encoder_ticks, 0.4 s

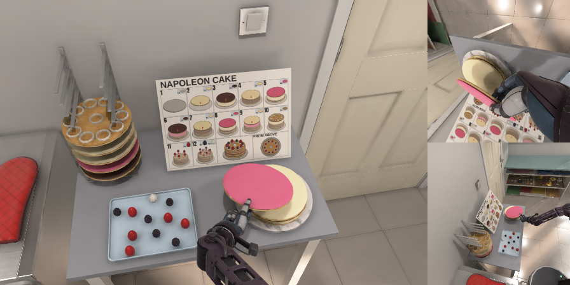R joints 98 64 -125 101 17 -51 -78, 595 -404 942, 91 -39 10, 9 -4 -99, 7, tips 12 28 105, 20 47 106, 6 48 105, -9 35 47, -18 35 43. Torso joints 630. Base. Camera 140 -344 1721, 65 4 -76, 5 -100 -1
3161,2779,629,3195,2242,1466,1164,7,12,28,105,20,47,106,6,48,105,-9,35,47,-18,35,43,630,0,0,2048

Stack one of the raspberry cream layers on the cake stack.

3107,2776,633,3097,2203,1537,1200,0,13,39,101,19,42,104,5,43,103,-9,36,47,-18,36,43,630,0,0,2048
